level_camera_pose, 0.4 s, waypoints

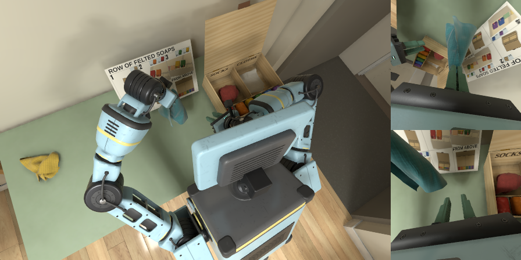R 154 802 316, -43 75 50, 77 2 63, 25. L -28 646 335, 28 88 38, -80 -1 60, 2. Base. Camera 1868, 10 95 30, 99 -10 0
R538701329457575550577502563025 L493661334528588538420499560002 B500500500

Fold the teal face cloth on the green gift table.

R539701329 L493661334529588538421499561003
